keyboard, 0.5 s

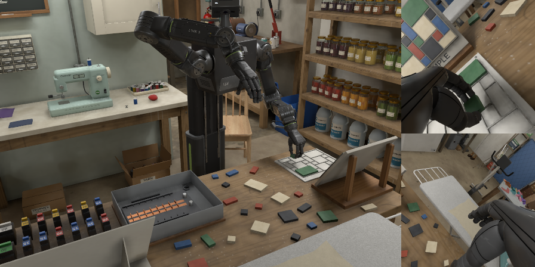R 150 376 1154, 0 100 0, 62 0 -78, 81, tips 13 -10 103, 18 89 104, 3 90 105, -11 90 102, -24 88 86. L 415 783 1490, -1 100 1, -45 -1 89, 22, tips 13 -23 104, 20 -57 105, 5 -57 105, -8 -35 47, -18 -35 43. Base. Camera 837, -1 41 91, 100 3 0

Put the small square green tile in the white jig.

R> d1 L> d33 f12 w4 x15
